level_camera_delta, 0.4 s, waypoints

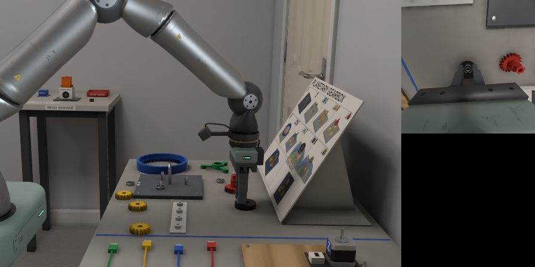R 100 396 1096, 0 100 0, -6 0 100, 20. Base. Camera 422, 0 22 97, 100 -2 0

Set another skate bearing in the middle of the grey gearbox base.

R469460522500498500480 B500500500
